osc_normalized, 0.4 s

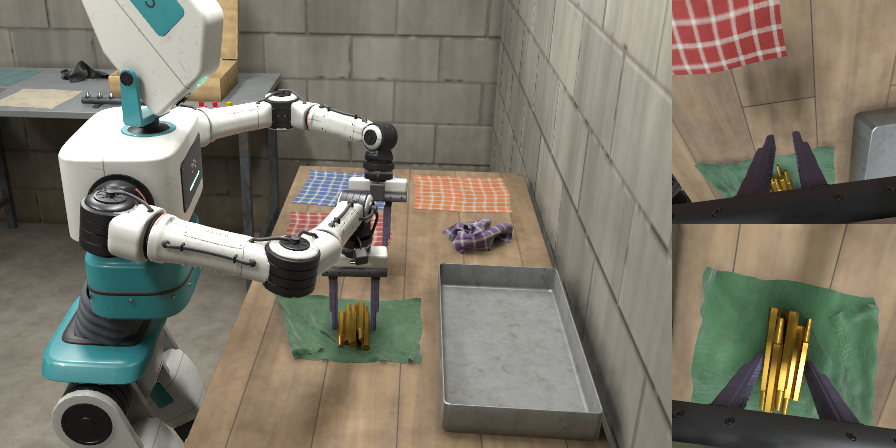R 457 -18 16, 0 0 -100, -100 2 0, 67. L 509 187 77, -3 -25 -97, 100 -9 0, 28. Base. Camera 432 -1441 876, -1 91 -41, 100 1 0

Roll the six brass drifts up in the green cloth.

[0.010, 0.004, 0.001, 0.000, 0.006, -0.014, 0.07, 0.000, 0.000, 0.000, 0.000, 0.000, 0.000, 0.57, 0.000, 0.000, 0.000]
